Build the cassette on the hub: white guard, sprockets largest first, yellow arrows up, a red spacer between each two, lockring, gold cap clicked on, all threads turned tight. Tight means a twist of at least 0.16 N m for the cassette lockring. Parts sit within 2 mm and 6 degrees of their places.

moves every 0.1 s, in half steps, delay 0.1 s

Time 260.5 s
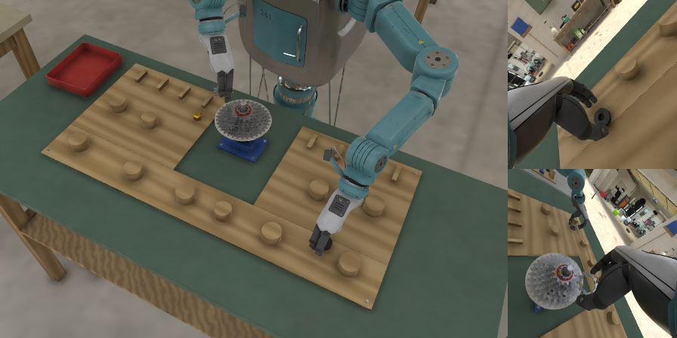C552 R487694462499600497523498403033t515513624i515579625m506544571e435653543 L544732381500600500555500584051t515486624i524420626m506420625e606672454

R537540489500492500500
R517550495498496500500
R506544499
R500530500
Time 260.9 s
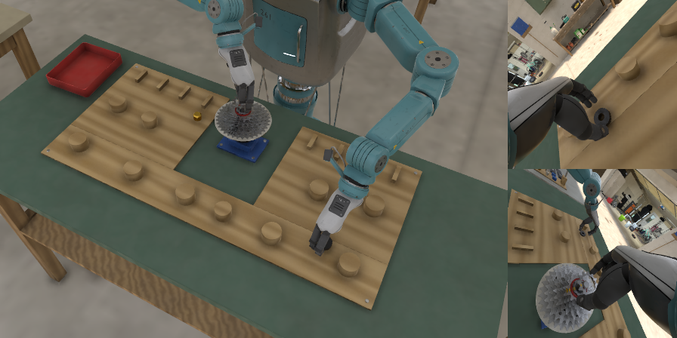C552 R497701460500600498529498404033t515513624i515579625m506544571e440657538 L544732381500600500555500584051t515486624i524420626m506420625e606672454

R500516500
hold
hold
hold
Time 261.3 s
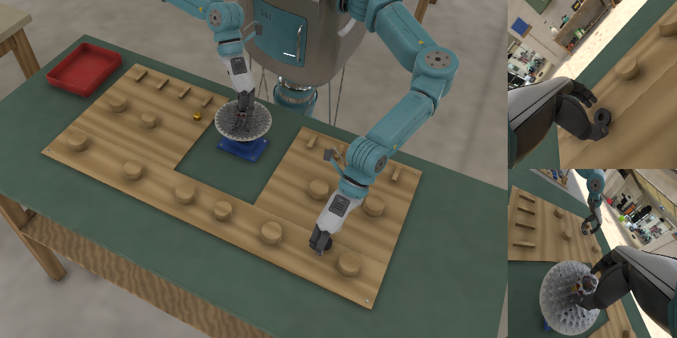C552 R497705460500600497529497404033t515513624i515579625m506544571e440660538 L544732381500600500555500584051t515486624i524420626m506420625e606672454

hold
Rt501504500i501496500 L500506500
R498500502t501509499i501492499m500500498 L500512500
Rt501510499i501491499m500500497 L502516500
R500502500i500490499m500500497 L502518500
Rt500510499m500500497 L502518500
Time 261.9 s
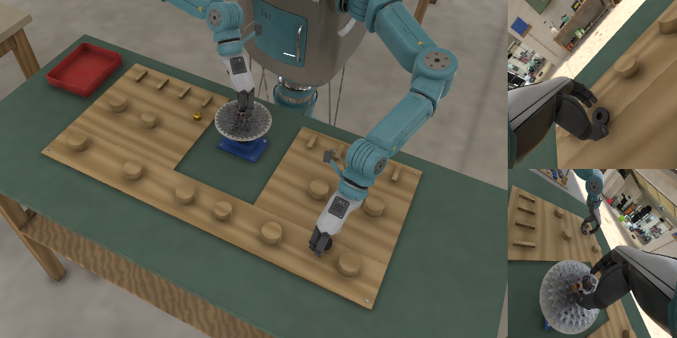C552 R497705460500600497529497404032t515514624i515579625m506544569e439660538 L544734381500600500555500584051t515486624i524420626m506420625e606673454

Rm500500497 L500516500
Rt500508499i501493499m500500497 L500508500
R500500500t500496501i500505501m500500506
Rt500493501i500507501m500500506
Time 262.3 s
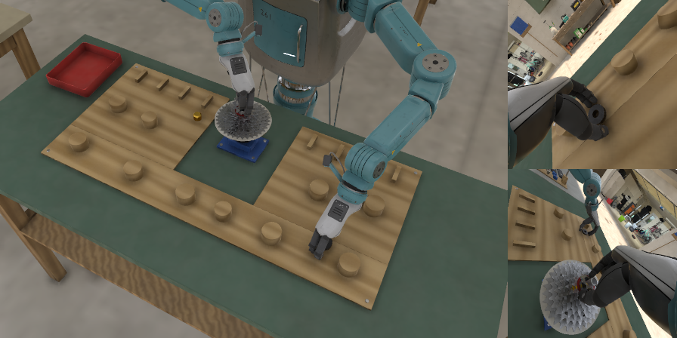C552 R497706460500600497529497404018t515524623i515569624m506544565e439660538 L544737381500600500555500584051t515486624i524420626m506420625e605674454

Rt499492501i499508501m500500506
Rt500494501i500503501m500500504
R500500500i499500500
Rt500501500i500499500
